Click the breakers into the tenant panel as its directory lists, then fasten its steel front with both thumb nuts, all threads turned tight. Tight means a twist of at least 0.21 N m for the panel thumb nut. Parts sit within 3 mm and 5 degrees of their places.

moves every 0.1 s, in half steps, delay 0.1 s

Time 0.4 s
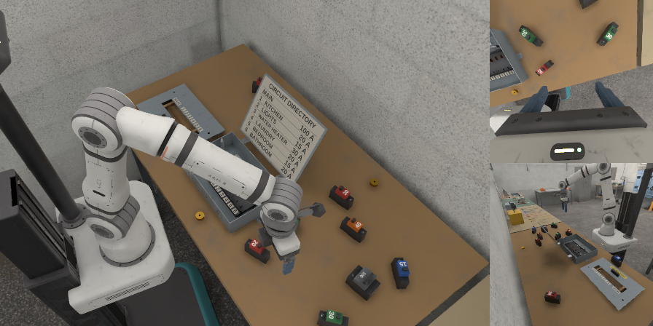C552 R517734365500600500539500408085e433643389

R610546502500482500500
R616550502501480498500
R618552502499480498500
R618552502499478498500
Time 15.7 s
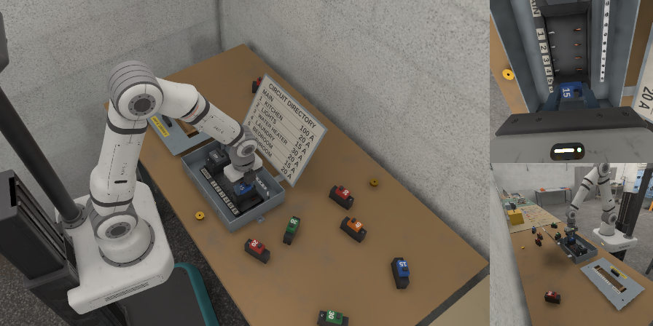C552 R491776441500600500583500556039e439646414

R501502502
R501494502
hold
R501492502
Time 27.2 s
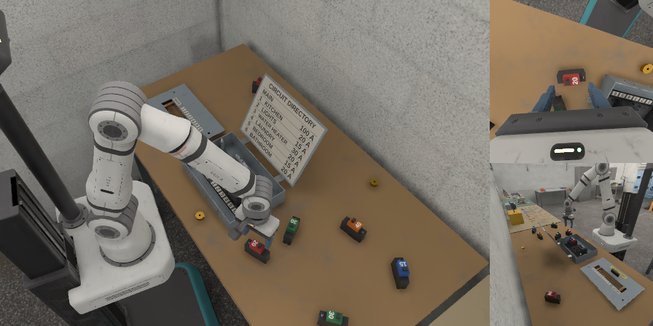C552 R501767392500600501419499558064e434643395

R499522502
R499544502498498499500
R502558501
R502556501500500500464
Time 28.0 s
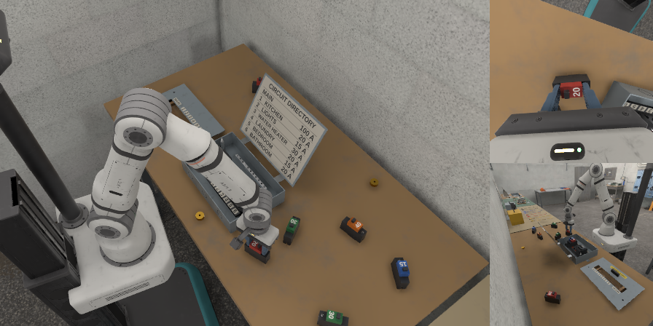C552 R501780392500600500418500558040e445647395

hold
R500474500500498500500
R499442502500492500500
R498406508500472500500
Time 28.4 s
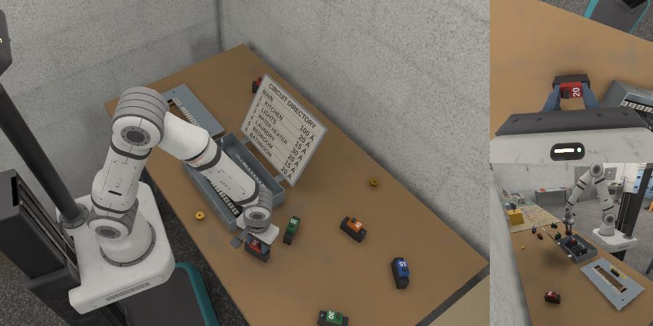C552 R501775392500600500417500556039e440645395

R497388518500450500500
R494384540500436500500
R490396562500430500500
R488420588500428500500
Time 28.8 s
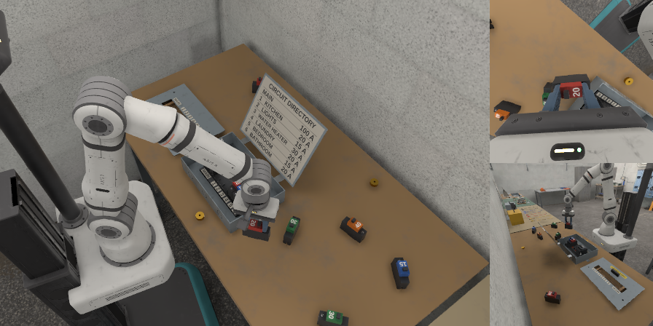C552 R500752400500600500401500516039e423640398

R487448607501428502500
R485480619501430502500
R485506621502432501500
R487530607502440501500
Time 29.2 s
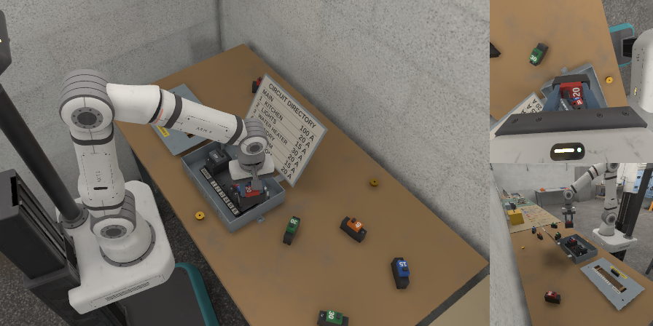C552 R496746424500600500406500465039e419640402

R490544583502452501500
R493548550502472501500
R496542522502488501500
R498526506
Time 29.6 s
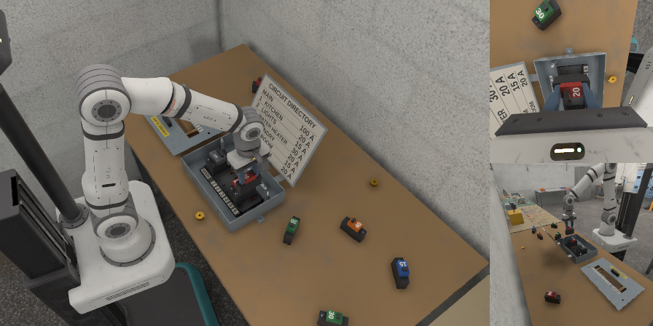C552 R495755436499600500417499444039e425641406

hold
hold
R500500500
R500500500
hold
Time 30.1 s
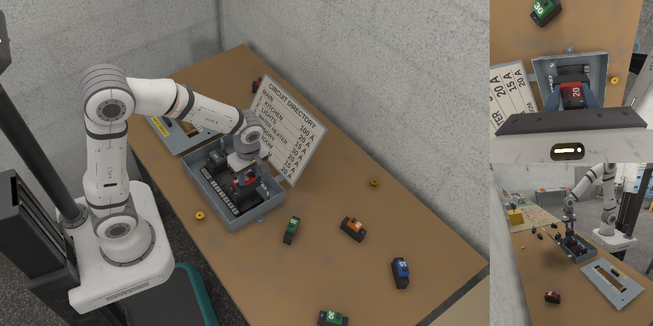C552 R495756436499600501417500444039e426641406

hold
R500512500
R500526500
R500544500
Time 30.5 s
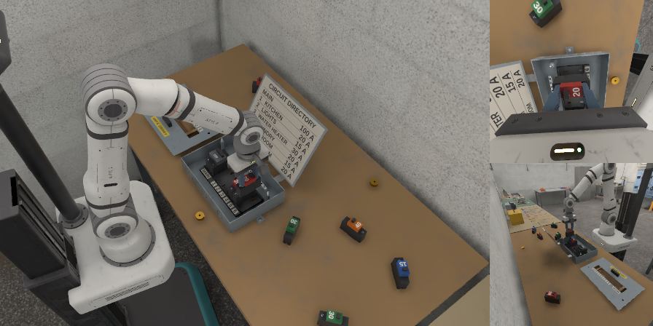C552 R495759436499600501417499444039e428642407

R500556500
R500562500
R499556502
R499544502
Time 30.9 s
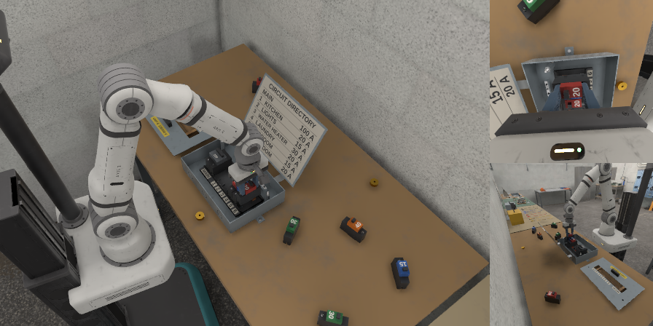C552 R495771436499600500417499444039e436645410

R498536499
R499538498
R500538500
R500522500
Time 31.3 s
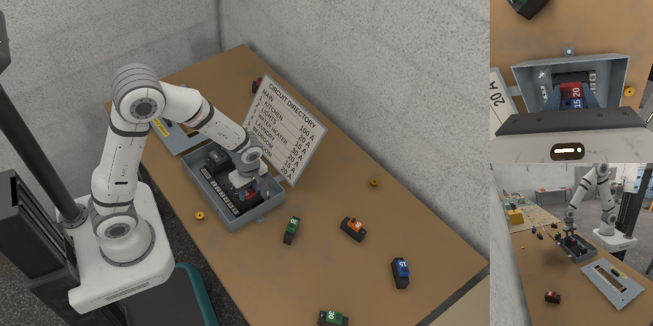C552 R495776436499600501417500444039e441646412

R500512500
R500502500
R500494500
hold
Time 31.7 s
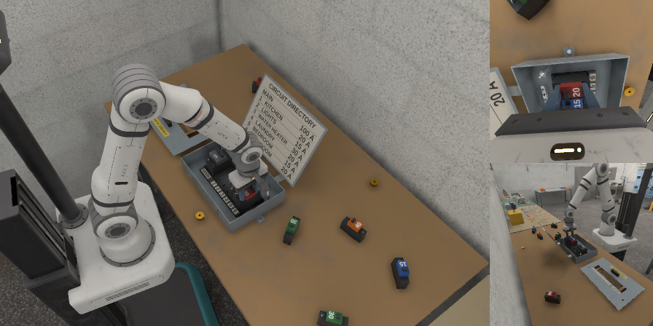C552 R495776436499600501417500444039e440646412

R500492500
hold
hold
R500494500500500500513
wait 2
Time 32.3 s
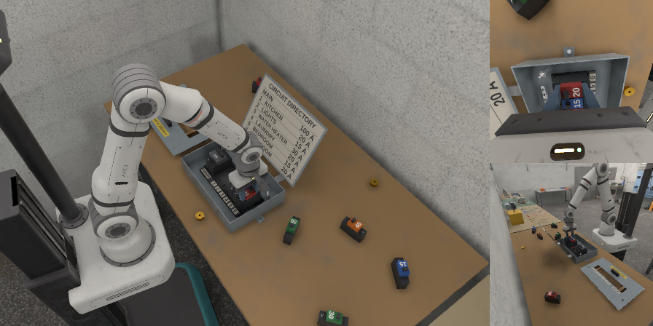C552 R495776436499600501417500444045e440646412

hold
R500500500
hold
R500488500
R500468500
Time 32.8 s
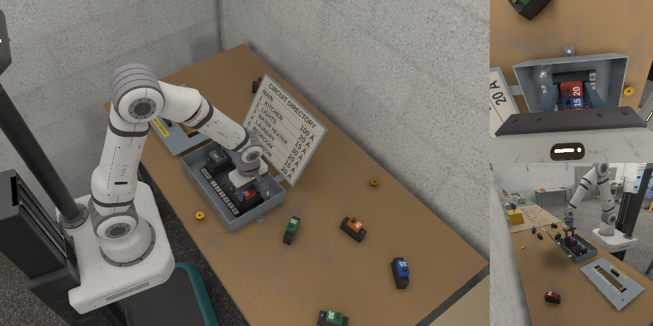C552 R495775436499600501417500444052e439646411

R502442499500498500512
R506422493500492500500
R520422481500486500500
R540438466500478500500
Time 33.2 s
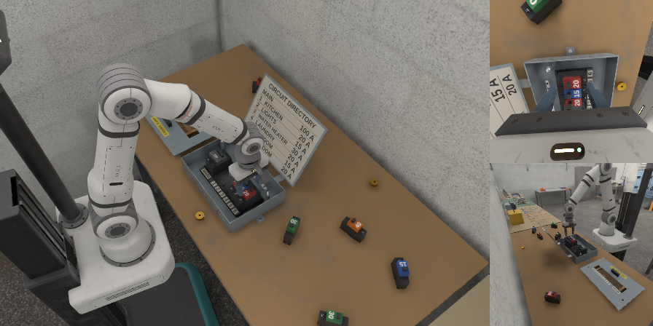C552 R496762435500600501419500441064e430642407

R561460450500470500500
R578482436499466502500
R586502428498464501500
R589518427498462499500
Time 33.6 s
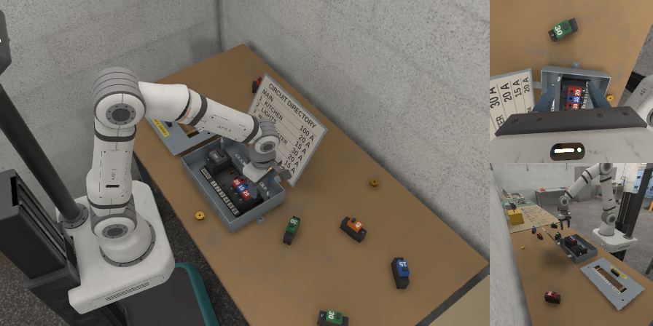C552 R509755424499600501434500425064e437644404

R580530434501464498500
R567540445501470498500
R547542462498480499500
R527540479498490499500
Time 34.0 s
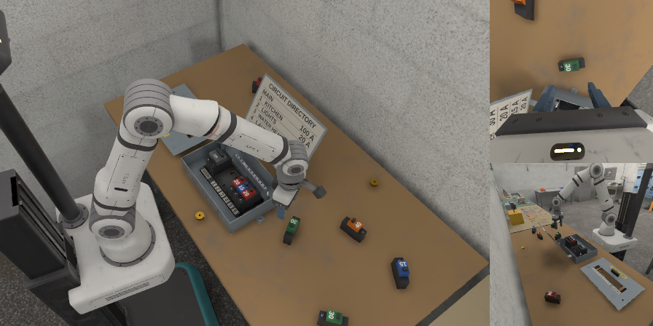C552 R525762411499600501454500411064e451650402

R511530491
hold
R500502500
hold
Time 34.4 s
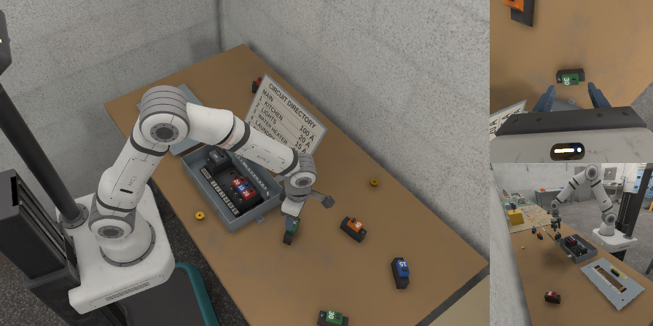C552 R527767409499600500456500410064e454652402

hold
hold
R499522502
R501542504
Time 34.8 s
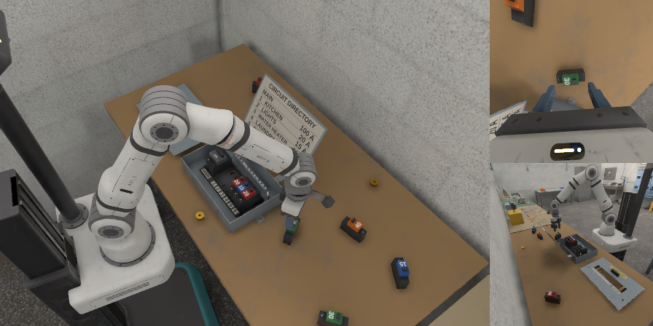C552 R528768409499600500456500410064e455652402

R501558504
R501556502501500498464
R498542499
R498522499
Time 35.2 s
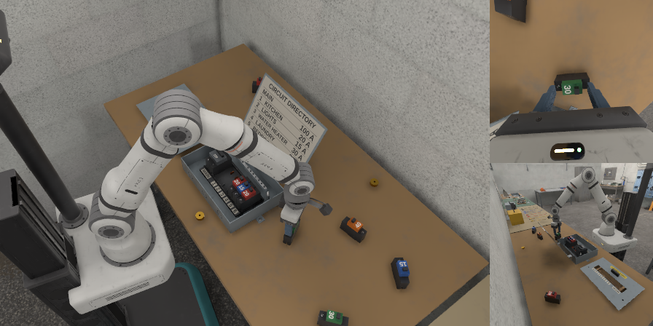C552 R528779410500600500456500410053e461656402

R500508500
hold
hold
R500472500500496500500
